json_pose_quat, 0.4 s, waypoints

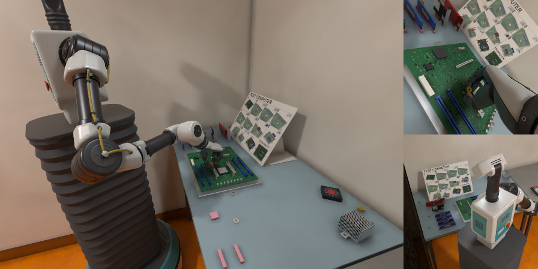R 344 -363 55, 3 -1 -100, 100 0 3, 21, tips 15 29 124, 24 64 125, 7 65 125, -10 41 64, -22 39 59. Base. Camera -132 -881 510, 58 70 -41, 75 -66 -6
{"arm": {"position": [0.344, -0.363, 0.055], "rotation": [0.013, 0.709, 0.706, 0.006], "gripper": 0.021, "thumb": [0.015, 0.029, 0.124], "index": [0.024, 0.064, 0.125], "middle": [0.007, 0.065, 0.125], "ring": [-0.010, 0.041, 0.064], "little": [-0.022, 0.039, 0.059]}, "base": [0.000, 0.000, 0.000]}

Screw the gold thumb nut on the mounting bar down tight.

{"arm": {"position": [0.345, -0.364, 0.056], "rotation": [0.005, 0.452, 0.892, 0.013], "gripper": 0.022, "index": [0.024, 0.065, 0.125], "ring": [-0.010, 0.040, 0.066], "little": [-0.021, 0.039, 0.058]}, "base": [0.000, 0.000, 0.001]}
